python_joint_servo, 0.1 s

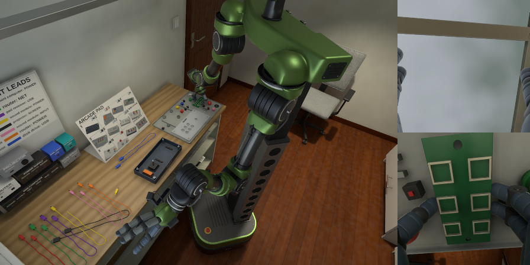R joints 87 26 43 -26 -99 -40, 56 -672 21, 0 0 -100, 71 -70 0, 55, tips 0 -36 145, 12 36 147, -12 36 147. L joints 29 9 132 0 -98 0, 565 486 505, 87 48 -13, -11 -6 -99, 126, tips 0 75 145, 12 -74 147, -12 -74 147. Torso joints 765. Base. Camera 484 739 1184, -21 -66 -72, -97 23 7
right.servo_j([1.521, 0.445, 0.751, -0.456, -1.727, -0.690])
right.gripper.move(0.055)
right.move_thumb(0.000, -0.036, 0.145)
right.move_index(0.012, 0.036, 0.147)
right.move_middle(-0.012, 0.036, 0.147)
left.servo_j([0.503, 0.150, 2.308, 0.001, -1.710, -0.004])
left.gripper.move(0.126)
left.move_thumb(0.000, 0.075, 0.145)
left.move_index(0.012, -0.074, 0.147)
left.move_middle(-0.012, -0.074, 0.147)
torso.move(0.765)
base.move(0.000, 0.000, 0.000)

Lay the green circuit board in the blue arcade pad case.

right.servo_j([1.521, 0.428, 0.806, -0.460, -1.764, -0.708])
right.gripper.move(0.041)
right.move_thumb(0.000, -0.025, 0.144)
right.move_index(0.012, 0.027, 0.146)
right.move_middle(-0.012, 0.026, 0.146)
